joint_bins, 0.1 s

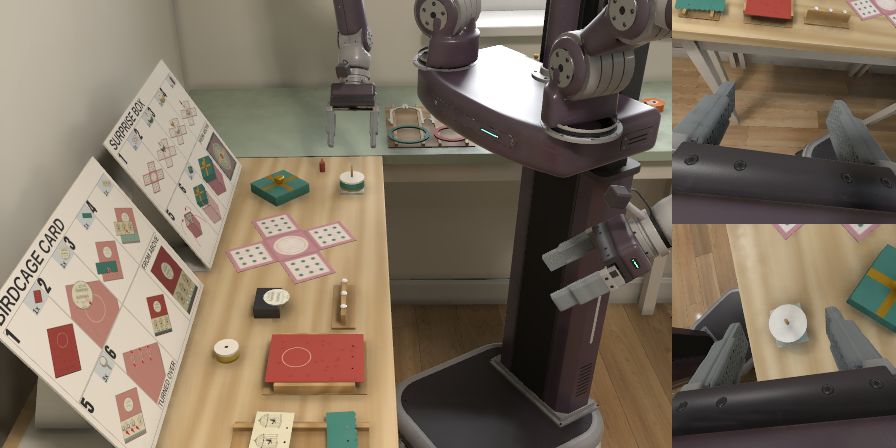R joints 65 31 34 126 73 32 -18, 228 -281 904, 34 50 -80, 83 -56 0, 80. L joints 81 43 17 123 67 54 -7, 253 365 947, 68 -46 -57, -59 -81 -4, 94. Torso joints 761. Base. Camera 947 994 1592, -40 -75 -52, -88 48 -3

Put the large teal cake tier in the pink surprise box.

128 127 127 129 127 128 130 217 128 125 129 128 127 129 130 255 123 128 128 128
